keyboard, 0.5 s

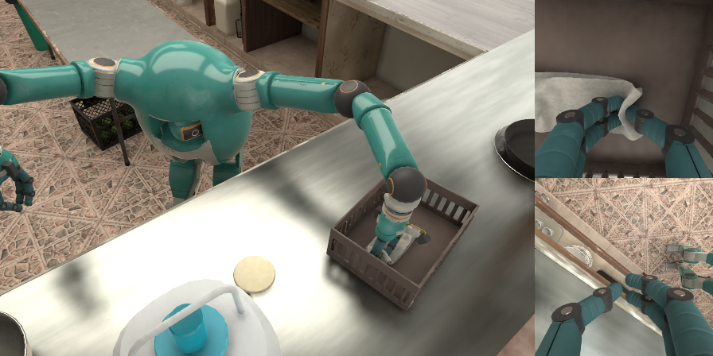R -565 676 584, 0 100 1, 19 -1 98, 3, tips 0 -10 145, 12 10 147, -12 9 147. L 275 789 530, 0 100 1, -68 1 -74, 1, tips 0 10 146, 12 -8 147, -12 -8 146. Camera 816, 0 71 70, 100 0 0

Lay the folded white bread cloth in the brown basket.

L> d7 r39 w7 k1 j1 x1
